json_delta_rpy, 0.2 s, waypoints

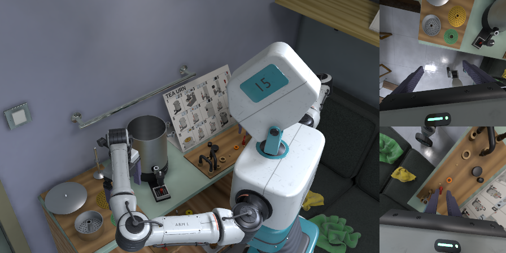R 342 -483 98, 0 0 -100, 97 24 0, 24. L 478 240 291, 0 0 -100, 0 -100 0, 128. Base. Camera -160 923 1384, 37 -66 -65, -86 -51 1

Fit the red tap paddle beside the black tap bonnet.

{"right": {"position": {"x": -2.6, "y": -8.2, "z": -20.0}, "rotation": {"roll": -0.1, "pitch": 0.1, "yaw": -0.7}}, "left": {"position": {"x": 0.2, "y": 0.1, "z": -0.1}}}
